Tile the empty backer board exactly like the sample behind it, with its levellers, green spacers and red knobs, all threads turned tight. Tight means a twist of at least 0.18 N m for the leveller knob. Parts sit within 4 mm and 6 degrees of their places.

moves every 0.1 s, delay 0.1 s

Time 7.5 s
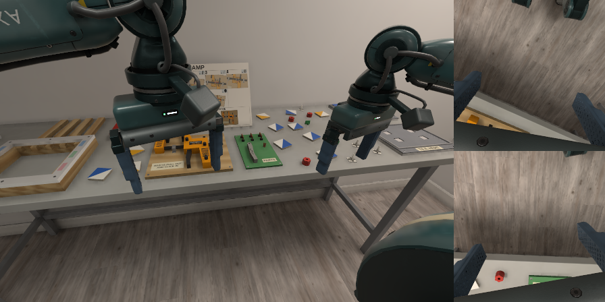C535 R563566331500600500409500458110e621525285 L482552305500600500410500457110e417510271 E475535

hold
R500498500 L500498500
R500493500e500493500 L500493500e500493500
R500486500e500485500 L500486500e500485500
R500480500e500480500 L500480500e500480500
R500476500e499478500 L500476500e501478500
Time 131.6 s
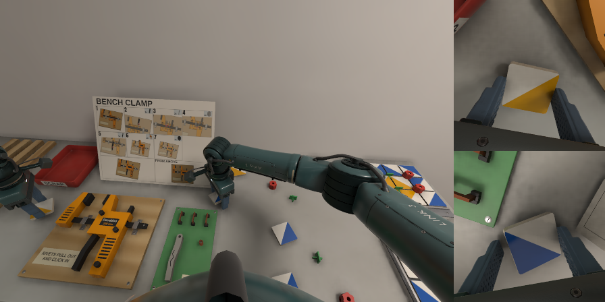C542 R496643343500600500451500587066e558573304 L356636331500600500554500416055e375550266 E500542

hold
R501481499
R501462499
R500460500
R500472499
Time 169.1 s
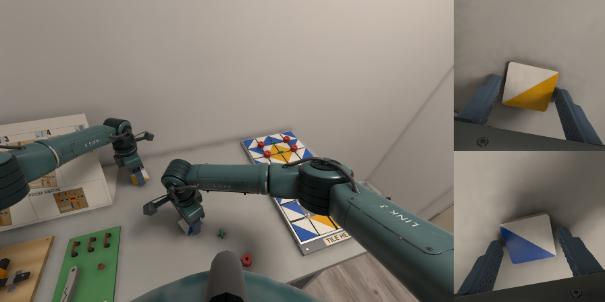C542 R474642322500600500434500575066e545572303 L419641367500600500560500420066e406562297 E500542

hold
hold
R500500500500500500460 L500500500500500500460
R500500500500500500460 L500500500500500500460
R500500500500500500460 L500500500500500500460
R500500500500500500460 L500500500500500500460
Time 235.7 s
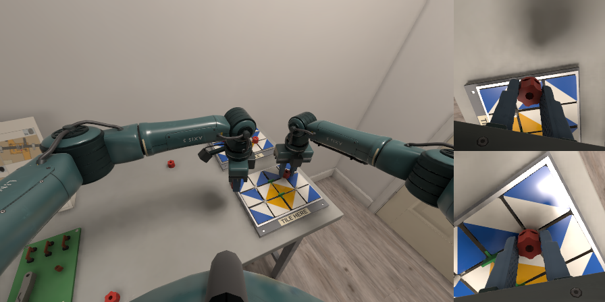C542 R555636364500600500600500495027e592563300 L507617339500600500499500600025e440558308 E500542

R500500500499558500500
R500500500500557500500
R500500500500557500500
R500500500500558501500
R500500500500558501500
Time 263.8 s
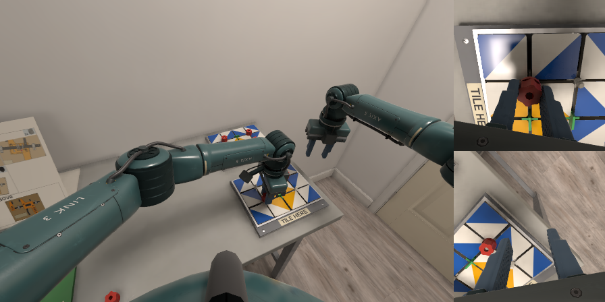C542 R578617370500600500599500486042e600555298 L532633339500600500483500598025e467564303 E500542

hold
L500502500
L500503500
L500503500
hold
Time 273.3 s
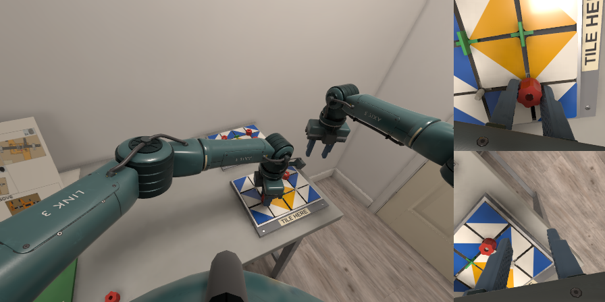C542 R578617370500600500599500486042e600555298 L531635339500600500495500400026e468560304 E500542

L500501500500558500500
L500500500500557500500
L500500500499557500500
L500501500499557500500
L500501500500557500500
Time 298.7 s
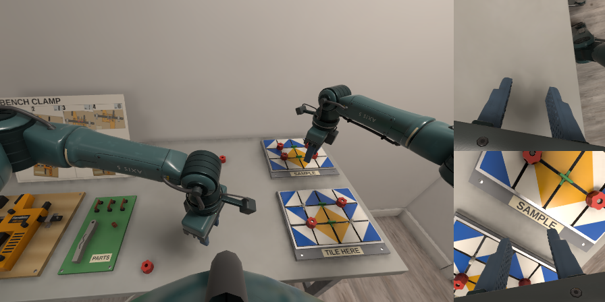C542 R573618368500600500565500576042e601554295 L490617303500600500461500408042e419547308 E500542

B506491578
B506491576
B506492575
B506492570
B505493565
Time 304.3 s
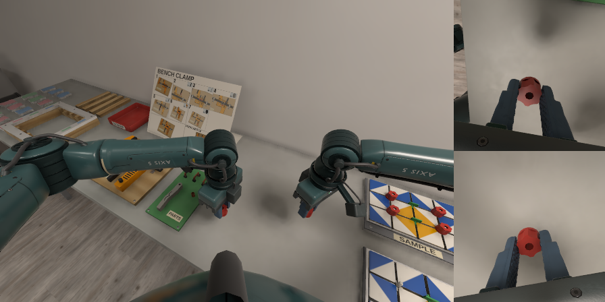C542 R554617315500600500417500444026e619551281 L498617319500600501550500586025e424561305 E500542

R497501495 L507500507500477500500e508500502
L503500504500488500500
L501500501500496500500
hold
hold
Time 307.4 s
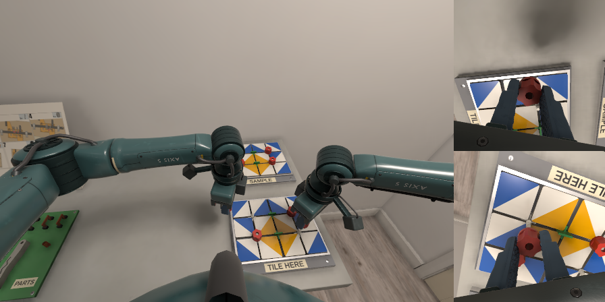C542 R553626313500600499421500439026e619554281 L501617321500600500523500597025e428562306 E500542

R501513500
R500506500
R500502500
hold
hold
R499503499500484501500
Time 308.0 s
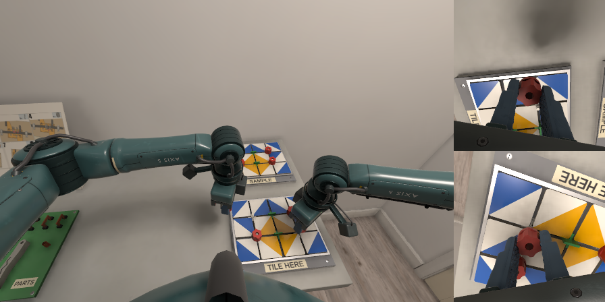C542 R553631313500600500421500439026e618557281 L501617321500600500523500597025e428562306 E500542

R499506499501471501500
R500507500501480500500
R500506501
R500505500500499500500
R500503500
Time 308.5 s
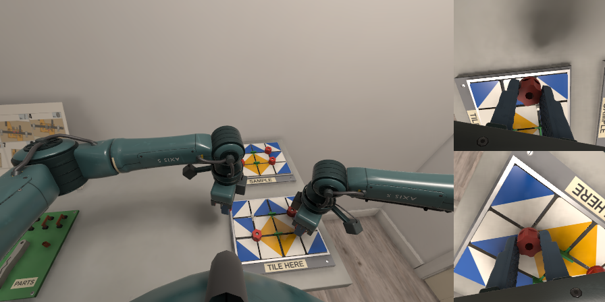C542 R553633313500600500440500420026e618557281 L501617321500600500523500597025e428562306 E500542

hold
R500501500
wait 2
R500501500500523500500
R500501500500546500500
R500501500499554501500
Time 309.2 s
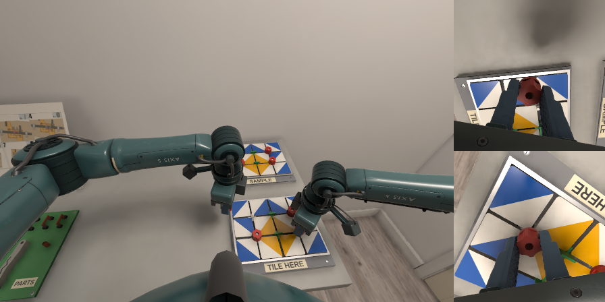C542 R553634313500600500430500428026e618558281 L501617321500600500523500597025e428562306 E500542

R500501500499555501500
R500501500500555500500e500504498
R500501500500554500500
R500501500499554501500
R500501500499554501500
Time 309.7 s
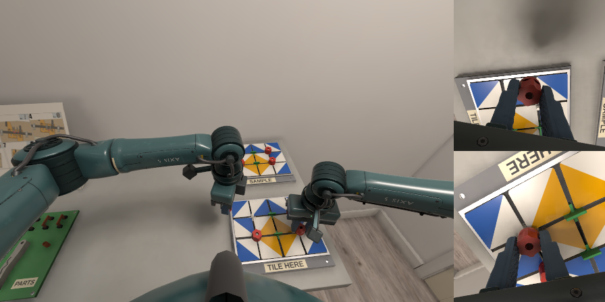C542 R553634313500600500403500524026e618562279 L501617321500600500523500597025e428562306 E500542

R500501500500555500500
R500501500500554500500
R500501500499553501500
R500501500499554501500
R500501500500554500500e500505498
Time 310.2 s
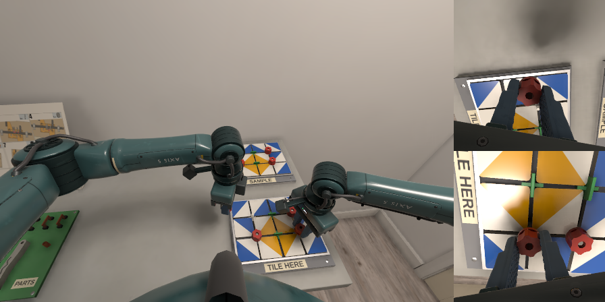C542 R553634313500600500470500596026e618566277 L501617321500600500523500597025e428562306 E500542

R499501500500554500500
R499501500500555501500
R499501500500555501500
R499501500499554501500
R499501500499553501500
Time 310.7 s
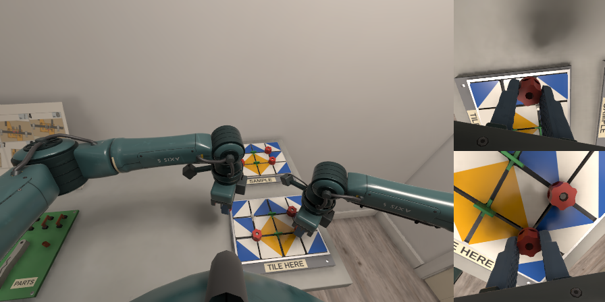C542 R553634312500600500568500573026e618569275 L501617321500600500523500597025e428562306 E500542

R499501500500554500500
R499501500500554500500
R499501500500554501500e499505497
R499501500500553501500
R499501501500554501500
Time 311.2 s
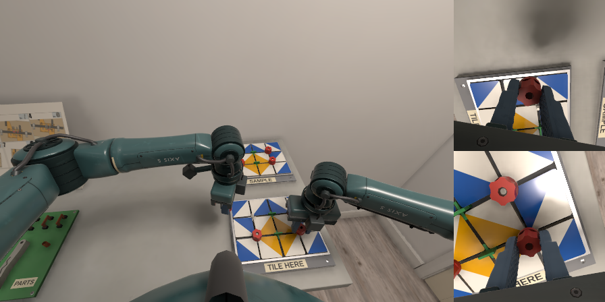C542 R553634312500600500598500480026e617573273 L501617321500600500523500597025e428562306 E500542

R499501501499554501500
R499501501499554501500
R499501501500554501500
R499501501500554501500
R500501501500551500500
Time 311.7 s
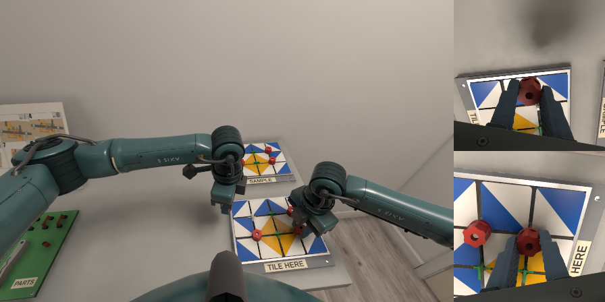C542 R553635312500600500533500406026e616578271 L501617321500600500523500597025e428562306 E500542

R500501501500531500500
hold
hold
hold
R500501501500500500510
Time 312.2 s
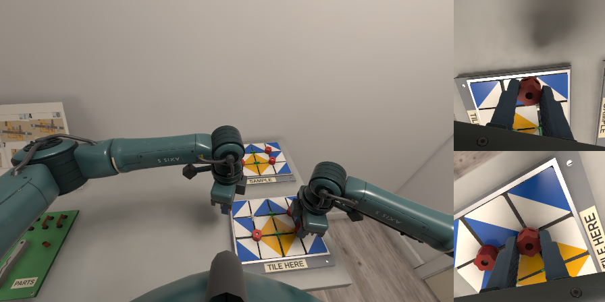C542 R553635312500600500485500401026e614581269 L501617321500600500523500597025e428562306 E500542

hold
hold
hold
R500500499501487500500
R500500500501464500500
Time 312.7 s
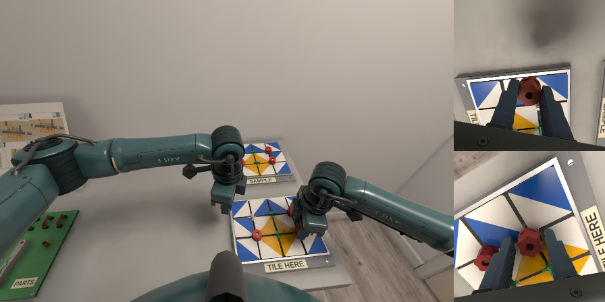C542 R553635312500600500487500401036e614581269 L501617321500600500523500597025e428562306 E500542

R501500500501448500500
R501500500500444500500e505486506
R500500500500443500500
R500500500501443500500
R500500500501444500500
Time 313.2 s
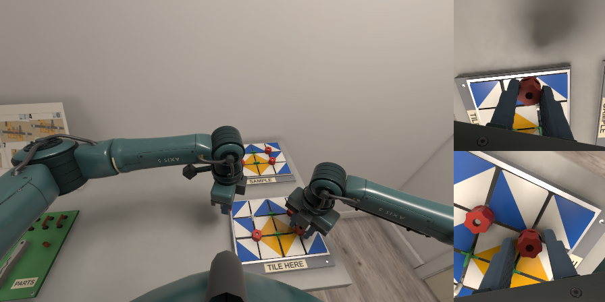C542 R553635312499600500576500435036e616576272 L501617321500600500523500597025e428562306 E500542

R500499500501444499500
R500500500501443500500
R499500500500443500500
R500500500500444499500
R500500500501443500500
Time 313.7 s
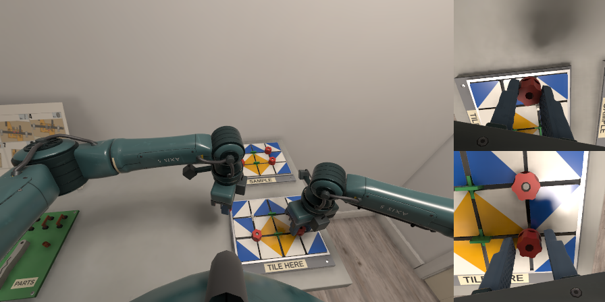C542 R553635312500600500593500537036e617572274 L501617321500600500523500597025e428562306 E500542

R500500500501442500500
R500500500501443500500e501490505
R500500500500444500500
R500500500500444499500
R500500500501444500500
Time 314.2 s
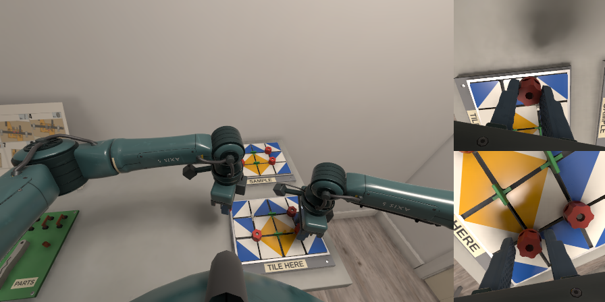C542 R553635312500600500509500600036e618567276 L501617321500600500523500597025e428562306 E500542

R500500500501444500500
R500499500500443500500
R500500500500443500500
R500500500501443500500
R500500500501443499500e500491505
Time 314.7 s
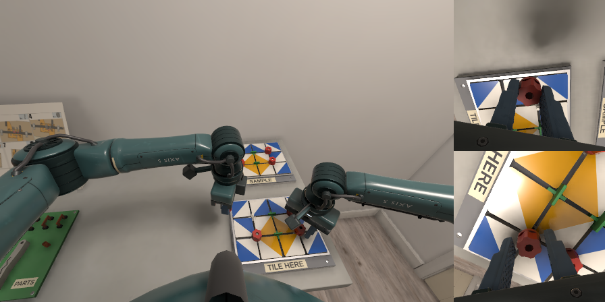C542 R553635312499600500411499545036e618563278 L501617321500600500523500597025e428562306 E500542

R500500500501443499500
R500500500500443500500
R500500500500456500500
R500500500500480500500
R500500500500495500500
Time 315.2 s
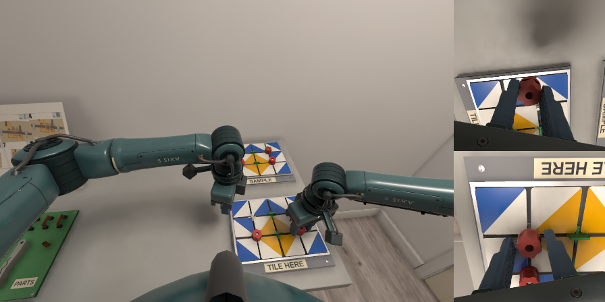C542 R553635312499600500406500465036e618560280 L501617321500600500523500597025e428562306 E500542

R500500500
hold
R500500500500500500465
hold
hold
hold
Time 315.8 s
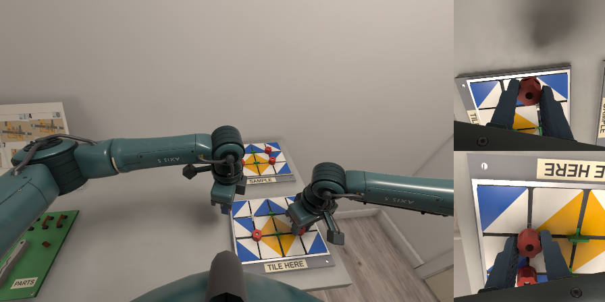C542 R553635312499600500407499463027e618560280 L501617321500600500523500597025e428562306 E500542

hold
hold
R500500500500513500500
R500500500500536500500
R500500500499552500500
R500500500499556500500
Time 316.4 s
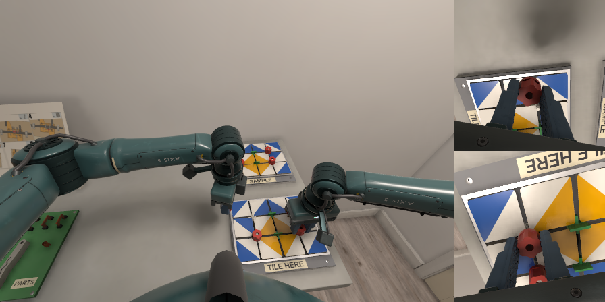C542 R553635312500600500400500499026e618561279 L501617321500600500523500597025e428562306 E500542

R500500500499557500500e500504498
R500500500500557500500
R500500500500557500500
R500500500500557501500
R499500500499557501500
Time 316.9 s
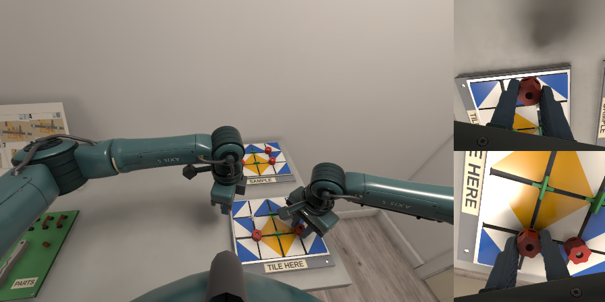C542 R553635312500600500463500593026e618565277 L501617321500600500523500597025e428562306 E500542

R499500500499557501500
R499500500500557500500
R499500500500557500500
R499500500500557501500e500505497
R499500500500557501500
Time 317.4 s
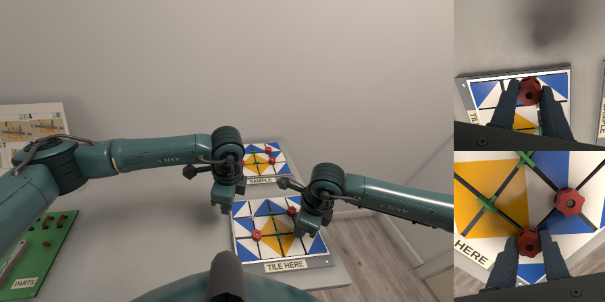C542 R553635312500600500557500582026e617569276 L501617321500600500523500597025e428562306 E500542

R499500500500557501500
R499500500500557501500
R500500501499557501500
R500500501499556501500
R500500500500557500500
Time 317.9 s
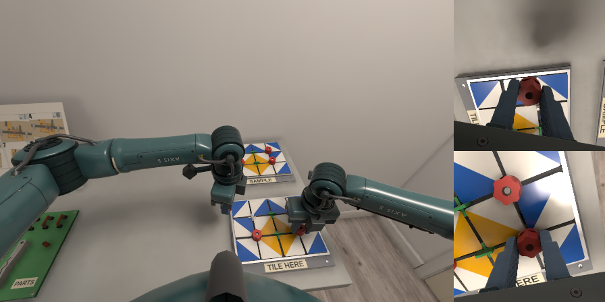C542 R553635312500600500597500476026e617574273 L501617321500600500523500597025e428562306 E500542

R499500500500557500500e498507496
R500500501500556500500
R500500501500557501500
R500500501500557501500
R500500500499557500500
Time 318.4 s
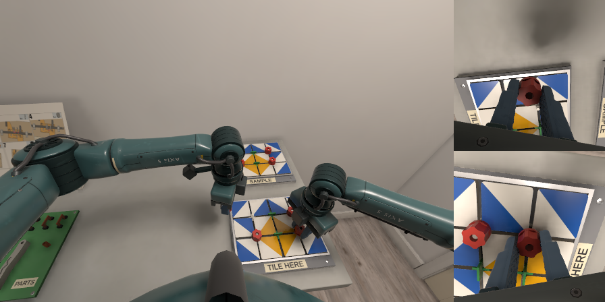C542 R553636312499600500524500403026e615579270 L501617321500600500523500597025e428562306 E500542

R500500500499544500500
R500500500500520500500
R500500500501505500500
hold
hold
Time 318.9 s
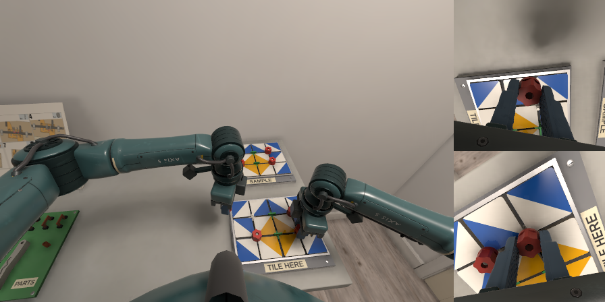C542 R553636312500600501484500401026e614582269 L501617321500600500523500597025e428562306 E500542

R500500501500500500510
hold
hold
hold
R500500499500487500500
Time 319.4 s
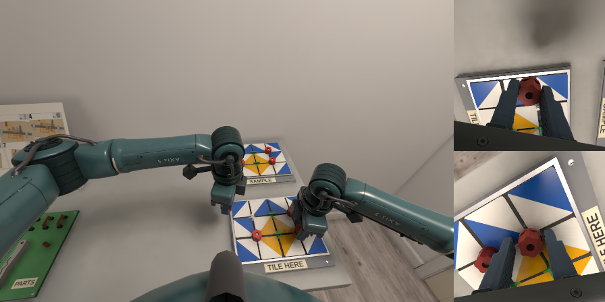C542 R553636313500600501484500401036e614582269 L501617321500600500523500597025e428562306 E500542

R500500499500464500500
R500500500500448500500e505488507
R500500500501443500500
R500500500501443500500
R500500500501443499500
